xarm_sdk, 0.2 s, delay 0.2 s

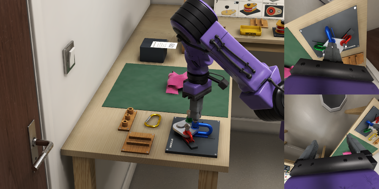R 344 -100 352, 0 0 -100, 0 100 0, 94. L 420 243 87, 0 0 -100, -36 93 0, 4. Camera -700 1032 839, 79 -42 -45, -47 -88 0
right.set_servo_cartesian([344.2, -99.6, 351.8, 180.0, 0.0, 179.9])
right.set_gripper_position(850)
left.set_servo_cartesian([420.4, 242.9, 87.1, 179.9, 0.1, -159.0])
left.set_gripper_position(35)

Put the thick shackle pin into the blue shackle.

right.set_servo_cartesian([344.9, -99.0, 351.7, 180.0, 0.0, 179.9])
left.set_servo_cartesian([420.7, 244.1, 84.0, 180.0, -0.1, -212.9])
left.set_gripper_position(0)
